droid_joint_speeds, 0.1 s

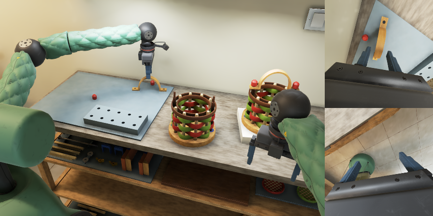R joints 116 83 -87 123 -71 112 -136, 524 -486 138, 0 0 -100, 0 -100 0, 110. L joints 113 34 -103 82 108 -93 -16, 884 182 101, 0 0 -100, -88 -47 -1, 46. Torso joints 354. Camera -93 -517 718, 70 44 -57, 53 -85 -1

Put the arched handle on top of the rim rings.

[0.00, 0.00, 0.00, 0.00, 0.00, 0.00, 0.00, 0.00, -0.04, 0.00, 0.00, 0.02, -0.03, 0.03, 0.01, 0.58, -0.001]
